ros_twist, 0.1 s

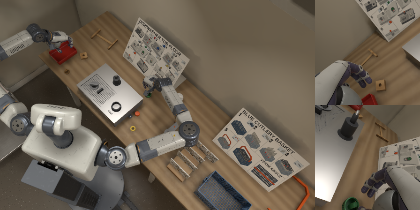R 575 -193 94, -1 0 -100, 57 82 0, 24, tips 15 27 125, 24 66 125, 6 66 126, -10 40 66, -21 39 59. L 577 329 218, 0 0 -100, -88 47 0, 46, tips 15 -16 124, 24 -78 125, 6 -77 125, -10 -40 66, -21 -39 59. Base. Camera -139 -394 1478, 41 7 -91, 34 -94 8

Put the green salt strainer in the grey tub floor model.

right_twist: {linear: {x: 0.001, y: 0.004, z: -0.026}, angular: {x: 0.00, y: 0.00, z: 0.00}}
right_gripper: {position: 0.024}
right_thumb: {thumb_x: 0.000, thumb_y: 0.000, thumb_z: 0.000}
right_index: {index_x: 0.000, index_y: 0.000, index_z: 0.000}
right_middle: {middle_x: 0.000, middle_y: 0.000, middle_z: 0.000}
right_ring: {ring_x: 0.000, ring_y: 0.000, ring_z: 0.000}
right_little: {little_x: 0.000, little_y: 0.000, little_z: 0.000}
left_twist: {linear: {x: 0.000, y: 0.000, z: 0.000}, angular: {x: 0.00, y: 0.00, z: 0.00}}
left_gripper: {position: 0.046}
left_thumb: {thumb_x: 0.000, thumb_y: 0.000, thumb_z: 0.000}
left_index: {index_x: 0.000, index_y: 0.000, index_z: 0.000}
left_middle: {middle_x: 0.000, middle_y: 0.000, middle_z: 0.000}
left_ring: {ring_x: 0.000, ring_y: 0.000, ring_z: 0.000}
left_little: {little_x: 0.000, little_y: 0.000, little_z: 0.000}
cmd_vel: {linear: {x: 0.000, y: 0.000}, angular: {z: 0.00}}
